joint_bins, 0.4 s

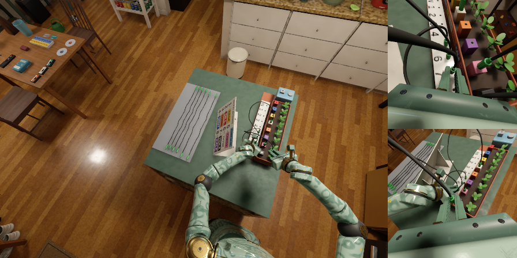R joints 83 16 -68 88 79 -80 52, 596 42 1150, 54 46 -70, 64 -77 0, 12. L joints 66 21 -67 64 59 -54 37, 698 114 959, 65 -26 -71, -37 -93 0, 12. Torso joints 385. Base. Camera 206 244 2093, 36 23 -90, 37 -93 -9

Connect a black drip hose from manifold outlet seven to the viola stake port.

128 128 128 128 128 128 128 1 127 124 128 120 127 134 123 0 128 128 128 128
